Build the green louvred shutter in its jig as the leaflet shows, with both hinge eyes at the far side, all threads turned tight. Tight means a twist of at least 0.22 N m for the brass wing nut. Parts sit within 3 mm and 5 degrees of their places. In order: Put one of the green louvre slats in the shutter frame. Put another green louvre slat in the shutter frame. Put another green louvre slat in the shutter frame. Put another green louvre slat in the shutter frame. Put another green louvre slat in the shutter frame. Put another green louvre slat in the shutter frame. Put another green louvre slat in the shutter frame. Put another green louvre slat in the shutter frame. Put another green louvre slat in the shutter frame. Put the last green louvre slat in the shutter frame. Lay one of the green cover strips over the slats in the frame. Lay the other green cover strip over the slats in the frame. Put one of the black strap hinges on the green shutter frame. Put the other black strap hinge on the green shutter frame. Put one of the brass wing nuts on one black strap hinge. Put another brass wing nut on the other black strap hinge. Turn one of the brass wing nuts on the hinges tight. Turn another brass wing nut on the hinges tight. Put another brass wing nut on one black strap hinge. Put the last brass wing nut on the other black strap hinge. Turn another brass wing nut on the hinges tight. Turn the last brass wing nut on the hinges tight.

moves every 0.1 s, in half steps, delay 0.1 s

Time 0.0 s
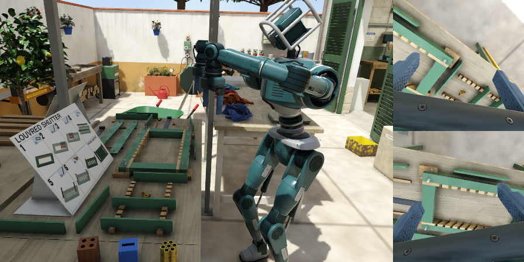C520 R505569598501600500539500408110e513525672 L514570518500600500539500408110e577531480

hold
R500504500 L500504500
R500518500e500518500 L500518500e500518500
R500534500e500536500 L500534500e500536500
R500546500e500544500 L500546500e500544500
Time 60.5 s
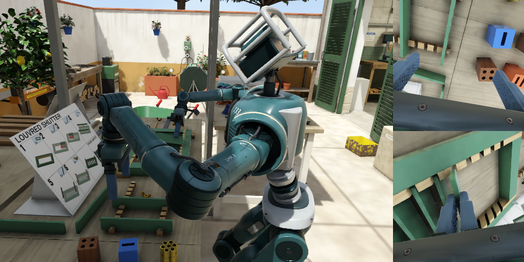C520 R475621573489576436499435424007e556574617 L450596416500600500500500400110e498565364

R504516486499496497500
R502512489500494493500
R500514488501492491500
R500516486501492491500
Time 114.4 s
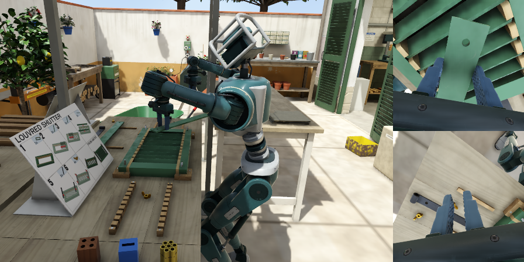C520 R491595687500600499572499431016e560565708 L459614585502600502427500569044e459545511

L500500500 B499496548
B499495556
B499494564
B499494570
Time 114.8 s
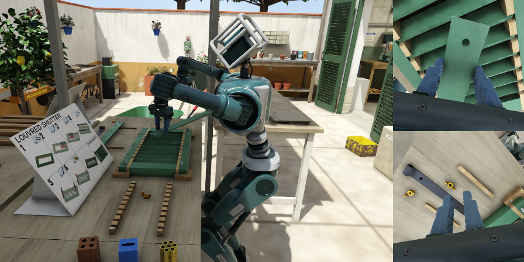C520 R475595676501600500582499443016e541565708 L459614571502600502417500556044e470545499

B499493573
B499493576
B500493576
B500493575
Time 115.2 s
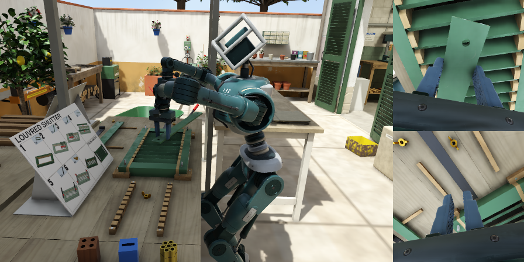C520 R457595660501600500592499460016e512565704 L462614554501600503408500539044e490545484

B499494573
B499494568
B499495561
B499495553
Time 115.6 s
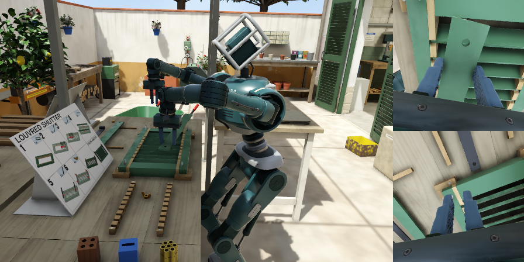C520 R439595635501600500599499484016e485565693 L470614533501600503401500515044e512545473

B499496545
B500497535
B500498524
B500499513
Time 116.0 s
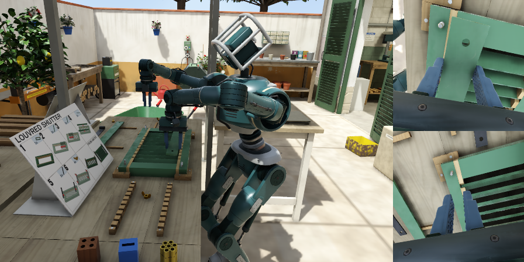C520 R433595621501600500600499497016e469565683 L476614524500600503400500502044e527545469

hold
hold
hold
hold
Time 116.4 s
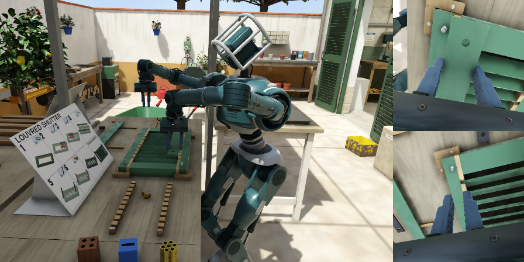C520 R432595619501600500600499498016e467565681 L477614523500600503400500501044e529545469

L504504500
L512510500
L522520502
L529526502502498501500
L531528500
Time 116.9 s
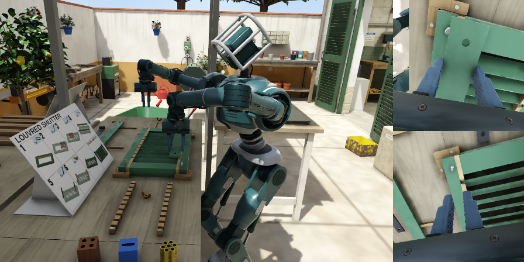C520 R432595619501600500600499498016e467565681 L480616523500600503400500501044e530545468

L525528502
L516524501501498498500
L506518502
L502514501
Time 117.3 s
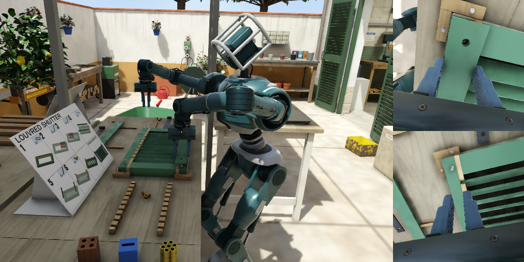C520 R432595619501600500600499498016e467565681 L485622523500600503400500499044e532547466

L502510501
hold
L500500500
hold
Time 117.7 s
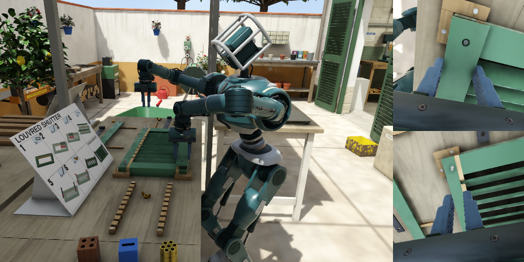C520 R432595619501600500600499498016e467565681 L485625523500600503400500499044e531549466

hold
hold
hold
L501498498
hold
hold
L500500500
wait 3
L500502500499500502500
L500502500497500501500
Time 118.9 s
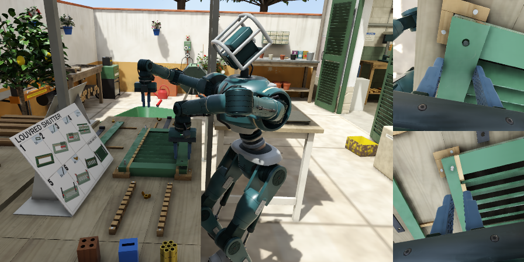C520 R432595619501600500600499498016e467565681 L485625523500600503400500499044e532549465

L500502500496502500500
L500502500
L500502500496502500500
hold
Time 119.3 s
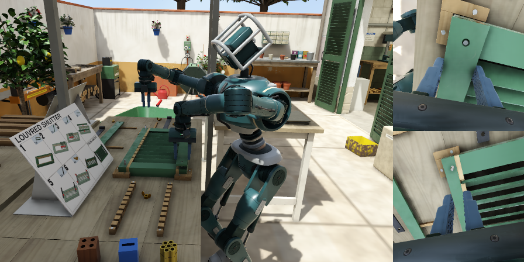C520 R432595619501600500600499498016e467565681 L485625523500600501400500499044e531548466

L501502498
L503502499497504501500
hold
L500500500496504500500
